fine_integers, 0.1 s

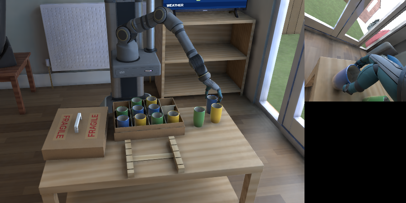R 465 414 533, 0 0 -100, 70 71 0, 57, tips 13 4 105, 18 75 106, 4 73 106. Base. Camera 1703 -87 1256, -86 13 -49, 14 99 0
46539,41418,53286,-11881,-29037,-1,5681,1286,441,10458,1766,7459,10562,358,7304,10551,0,0,0

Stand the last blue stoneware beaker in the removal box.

46556,41355,53030,-11878,-29042,-3,4935,1282,754,10459,1767,7144,10563,358,6804,10551,3,1,0
